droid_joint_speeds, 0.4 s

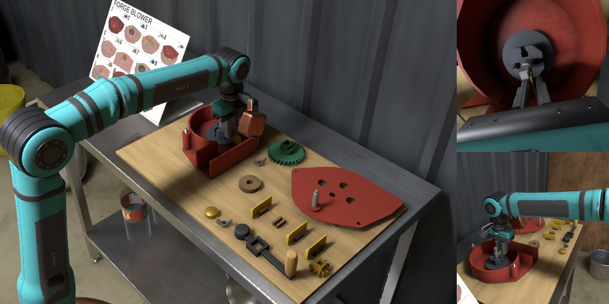R joints -11 5 94 0 81 91, 693 127 63, 0 0 -100, 98 18 0, 15. Base. Camera 47 -880 959, 42 66 -63, 84 -54 0

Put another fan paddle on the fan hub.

[0.06, -0.03, -0.14, 0.00, 0.17, 0.11, 0.86, 0.000, 0.000, 0.000]
